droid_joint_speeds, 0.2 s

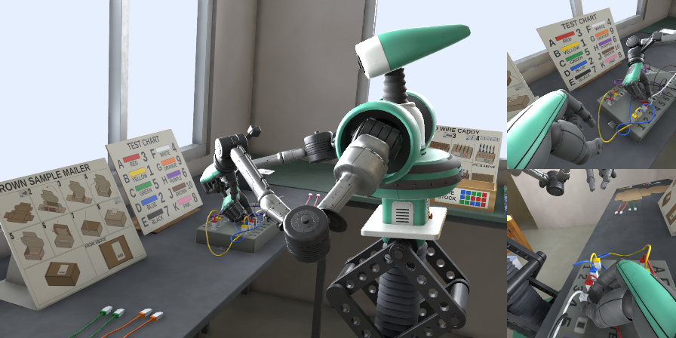R joints 70 20 -79 38 127 -100 -57, 449 -109 60, -75 6 -66, 5 100 4, 0, tips 19 38 124, 17 55 125, 7 45 63, -10 43 56, -22 42 51. L joints 25 50 -14 124 74 -72 27, 435 135 200, -17 -45 -87, -93 38 -1, 9, tips 15 -30 124, 15 -64 125, 6 -44 74, -10 -40 66, -21 -39 59. Torso joints 260. Base. Camera -196 1688 635, 33 -92 -21, -93 -35 6

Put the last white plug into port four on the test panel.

[0.00, 0.00, 0.00, 0.00, 0.00, 0.00, -0.01, 1.00, 0.000, 0.000, 0.000, 0.000, 0.000, 0.000, 0.000, 0.000, 0.000, 0.000, 0.000, 0.000, 0.000, 0.000, 0.000, 0.00, 0.00, 0.00, 0.00, 0.00, 0.00, 0.00, 0.91, 0.000, 0.000, 0.000, 0.000, 0.000, 0.000, 0.000, 0.000, 0.000, 0.000, 0.000, 0.000, 0.000, 0.000, 0.000, 0.000, 0.000, 0.000, 0.00]
